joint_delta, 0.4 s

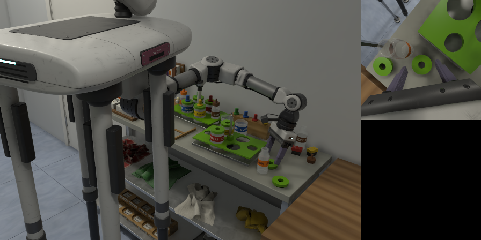R joints 18 100 100 91 67 89 -55, 462 -446 47, -17 21 -96, 77 63 0, 71. Torso joints 599. Base. Camera -710 -616 709, 82 39 -42, 44 -90 2

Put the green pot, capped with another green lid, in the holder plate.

R500496503500505495501500 B500500500
